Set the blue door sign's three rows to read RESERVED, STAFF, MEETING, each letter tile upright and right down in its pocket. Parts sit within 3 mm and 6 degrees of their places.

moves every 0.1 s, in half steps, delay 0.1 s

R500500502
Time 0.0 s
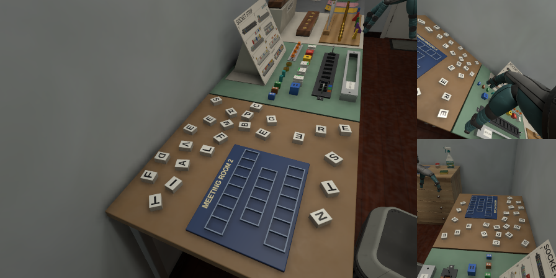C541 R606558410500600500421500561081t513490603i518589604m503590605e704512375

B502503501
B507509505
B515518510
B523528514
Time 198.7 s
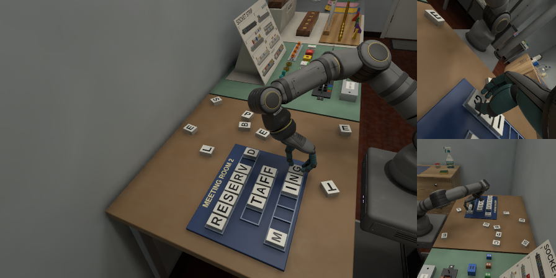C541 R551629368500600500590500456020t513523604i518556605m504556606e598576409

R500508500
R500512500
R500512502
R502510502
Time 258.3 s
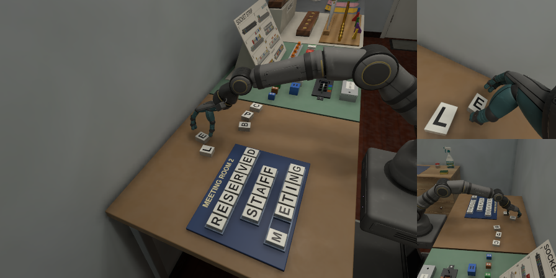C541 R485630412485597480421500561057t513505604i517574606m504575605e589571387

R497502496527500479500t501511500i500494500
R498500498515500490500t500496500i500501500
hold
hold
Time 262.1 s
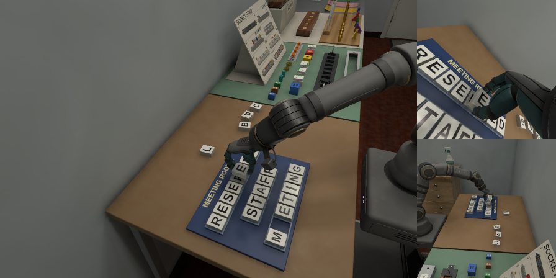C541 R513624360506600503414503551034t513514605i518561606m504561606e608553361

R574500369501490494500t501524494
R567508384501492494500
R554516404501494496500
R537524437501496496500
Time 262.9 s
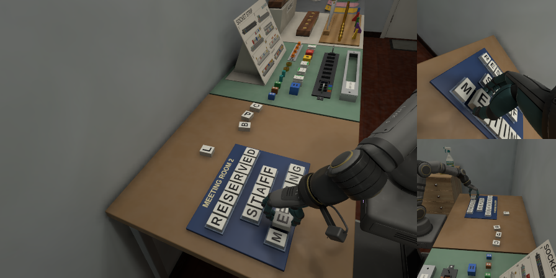C541 R531629327510599505411507544034t513514605i518561606m504561606e614552354

hold
R501500504
hold
hold
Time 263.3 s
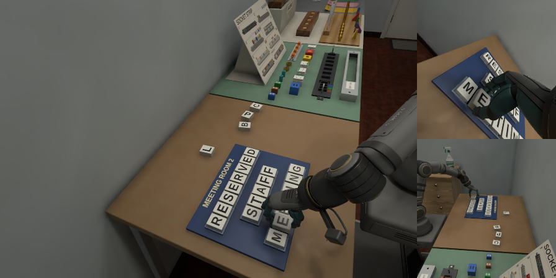C541 R531630327510599505411507544034t513514605i518561606m504561606e614552354

hold
hold
R498498502
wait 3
R499504504
R497510505502498500500
R494512503
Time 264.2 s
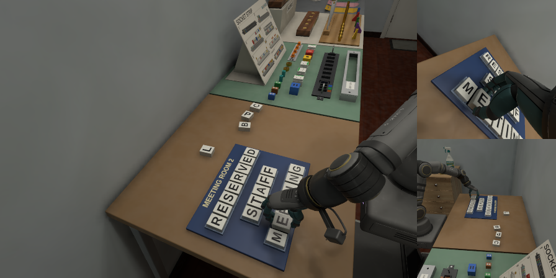C541 R531630327510599505410507544034t513514605i518561606m504561606e613552354

R492508499
R496504501497500507500
R502504502494502513500
R507508505493502517500
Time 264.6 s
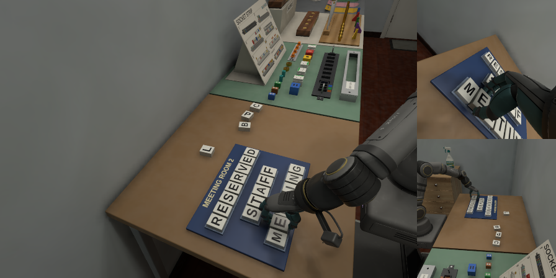C541 R530632327510599506410506543034t512514605i517561606m503561605e612553353

R505512505492500513500
R505514505495500509500
R503512504
R502510502
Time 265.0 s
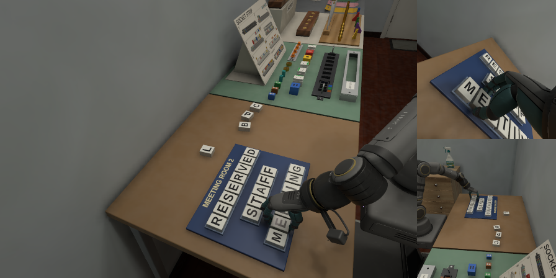C541 R531633328501600502410500544034t512514605i517561605m503561605e615551354

hold
hold
R500502502t502519496i500488497m500494498
R500500502t501506499i500496499m500498499
R500498502t500499500i500501500m500501500
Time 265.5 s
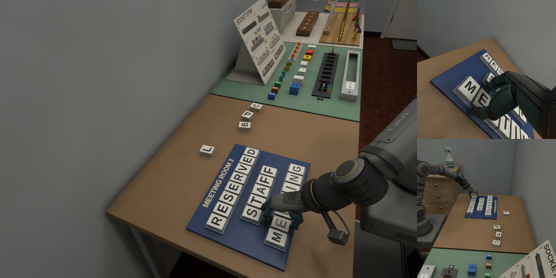C541 R531634328500600502410499544035t512514605i518561605m503561605e616551354

Rt500499500i500501500m500501500
Rt500498500i500502500m500502500
Rt500498500i500502500m500502500
Rt500495500i500506500m500505500
Rt500498500
R500496502
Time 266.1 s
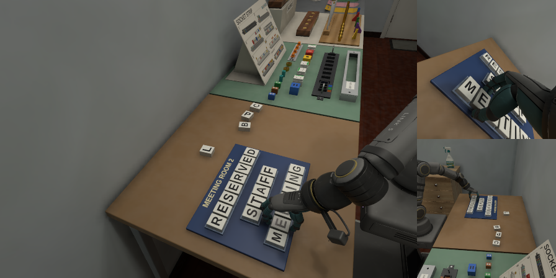C541 R531634328500600502410500544045t512509605i518566606m503566605e616551354

R500480502t501499500i500504500m500504500
R501460506t501498500m500504500
R501438516t501493500i500508500m500509500
R504424536t500490500i500510500m500511500
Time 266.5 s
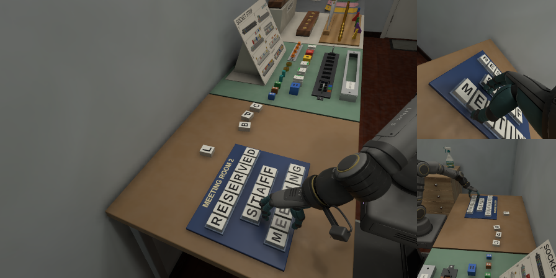C541 R531629328500600502410499544051t513507605i518571606m503571605e617550355

R506416576
R512414616498500500500m500504500
R519420643
R525426646
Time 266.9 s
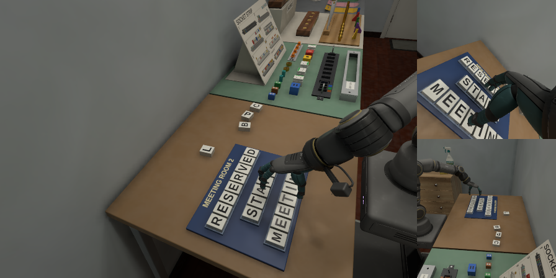C541 R532615342500600501410500544069t512498605i518580606m503580605e624547362

R529442629
R527454605500500500500
R517468568
R510474537
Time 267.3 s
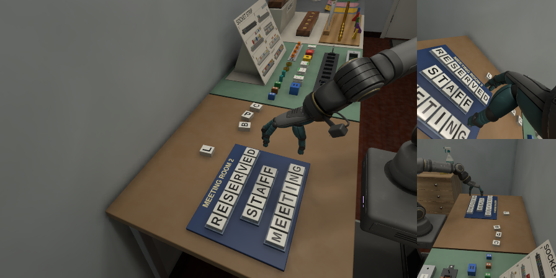C541 R537605364500600500410500544070t512498604i518580606m503580605e637545371

R503484516
hold
hold
hold
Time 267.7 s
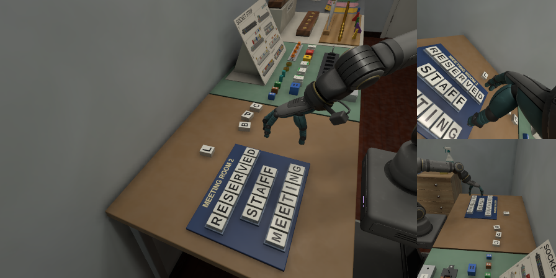C541 R538602367500600501410500544070t512498604i518580606m503580605e639545373

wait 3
R500502500
hold
hold
R498500502
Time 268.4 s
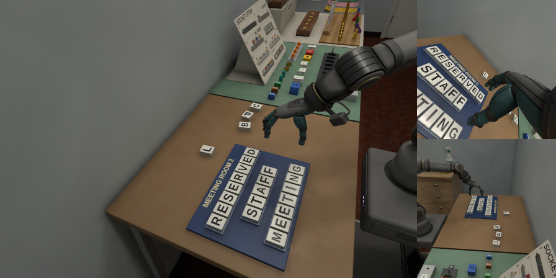C541 R538602367500600501410500544070t512498604i518580606m503580605e639545373

hold
hold
hold
hold
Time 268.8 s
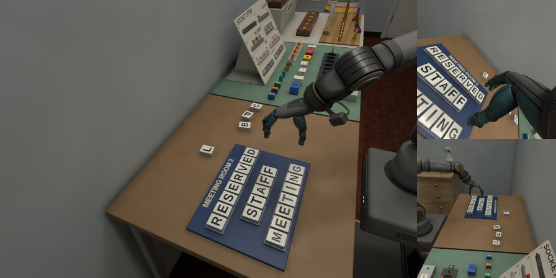C541 R538602367500600501410500544070t512498604i518580606m503580605e639545373

hold
hold
hold
hold
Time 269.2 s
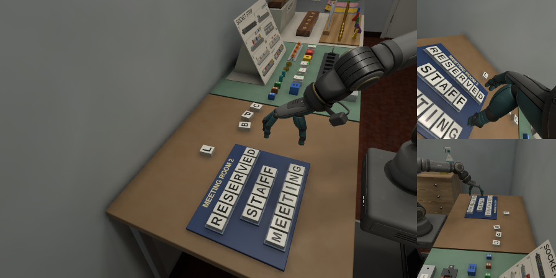C541 R538602367500600501410500544070t512498604i518580606m503580605e639545373

done
